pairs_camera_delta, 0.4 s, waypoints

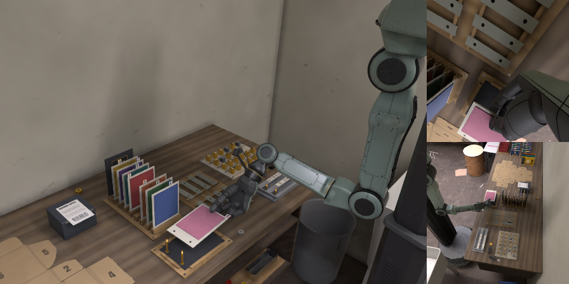R 2 228 1266, -77 39 -51, 5 83 56, 0, tips 19 47 148, 31 66 150, 8 66 150, -14 51 67. Base. Camera 899, 3 -88 -48

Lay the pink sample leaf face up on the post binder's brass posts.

position x=-17 y=+14 z=-8 rotation rx=+1.5 ry=+2.1 rz=+0.1 thumb thumb_x=+2 thumb_y=+18 thumb_z=-6 index index_x=-2 index_y=-8 index_z=-3 middle middle_x=-1 middle_y=-9 middle_z=-4 ring ring_x=+0 ring_y=+0 ring_z=+0 | base forward=+0 left=+0 turn_left=+0.0
